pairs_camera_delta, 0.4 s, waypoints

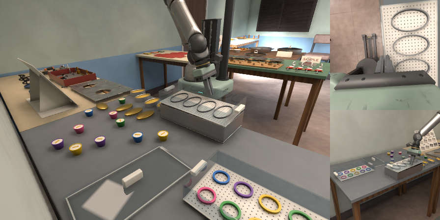R 208 -80 805, 31 92 24, -69 39 -61, 4. Base. Camera 405, -4 -90 -43

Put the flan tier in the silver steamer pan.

position x=+1 y=+10 z=+7 rotation rx=-3.3 ry=-0.3 rz=+1.1 grip=-3
